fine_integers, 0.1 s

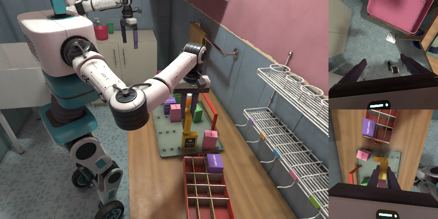R 315 -485 187, 0 1 -100, -81 58 0, 25. L 521 257 226, 0 0 -100, 0 -100 0, 128. Base. Camera -160 -888 687, 52 60 -61, 76 -65 2
31549,-48454,18723,-14359,27867,42,2545,52061,25717,22579,31401,21,-6,12800,0,0,0

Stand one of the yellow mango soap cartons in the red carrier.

28098,-52888,18535,-13770,28253,45,2053,52079,25699,22576,31416,28,4,12800,0,4,4
